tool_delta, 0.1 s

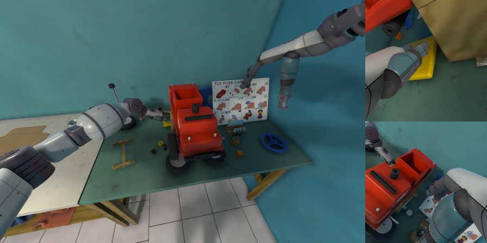R 255 188 353, 0 100 -1, -40 1 92, 119, tips 21 -14 152, 30 130 154, 6 130 155. L -173 597 624, 1 100 1, -77 1 -64, 36, tips 72 -128 92, 37 -177 119, 6 -190 124. Base. Head -9 41. Camera 1412, 0 66 75, 100 0 0

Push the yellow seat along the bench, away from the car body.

R500500500 L500502502500500499499t500500500i501500501m500501501 E499500
